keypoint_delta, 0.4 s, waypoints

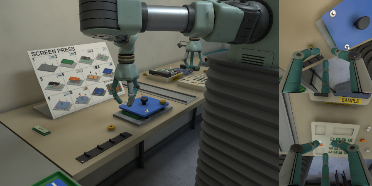R 306 309 1319, 0 100 0, 92 0 40, 38, tips 0 -27 147, 23 13 147, -24 14 147. L -46 328 826, 1 100 0, 65 -1 76, 36, tips 0 26 146, 22 -13 146, -23 -13 146. Base. Camera 1229, 0 34 94, 100 0 0

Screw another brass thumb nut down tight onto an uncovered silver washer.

R500500500495500500504500502t500500500i501500500m500500500 L450515461464500516536500480t500500500i500500500m499500500 B500500500
